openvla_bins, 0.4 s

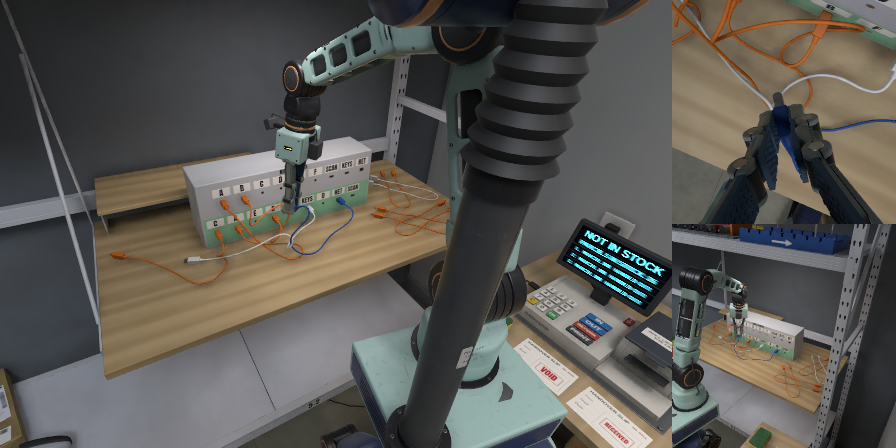R -104 -48 853, -16 83 54, 35 -47 81, 12. Camera 583, 4 -83 -56

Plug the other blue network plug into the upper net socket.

172 111 154 194 179 87 0
